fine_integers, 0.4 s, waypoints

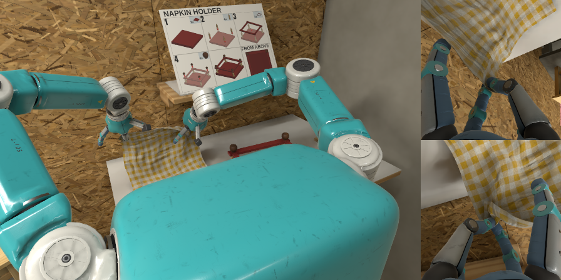R 568 -96 183, 73 2 -69, 59 49 64, 0, tips 0 0 121, 75 0 122, 0 8 123, -77 0 121. L 568 132 208, 54 -5 -84, -84 -7 -53, 0, tips 0 1 122, 75 0 122, 0 -5 127, -75 0 122. Base. Camera -248 178 603, 80 -35 -49, -42 -91 -4
56771,-9593,18292,12013,20696,5469,0,0,6,12077,7526,0,12213,0,751,12289,-7723,0,12149,56768,13250,20844,-19719,18706,-6227,0,0,80,12203,7500,0,12199,0,-470,12729,-7549,0,12169,0,0,0

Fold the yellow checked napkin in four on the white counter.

59795,-9464,15527,11908,20270,5696,0,0,3123,8672,7518,0,12219,0,-3637,6477,-7750,0,12150,59770,13282,18085,-19615,18599,-6417,0,0,-3320,8480,7597,0,12183,0,4951,5422,-7560,0,12160,10,0,0
